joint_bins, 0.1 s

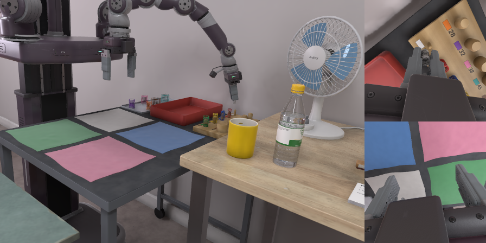R joints -31 21 17 114 0 27 31, 351 -12 245, 0 0 -100, 0 -100 0, 94. L joints 44 61 24 53 -1 27 1, 470 586 111, 19 19 -96, 70 -71 0, 15. Torso joints 821. Base. Camera 1157 -701 421, -58 76 -30, 78 62 7

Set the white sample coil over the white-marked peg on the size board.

128 128 128 128 128 128 128 255 127 132 127 125 128 128 129 34 128 128 128 128
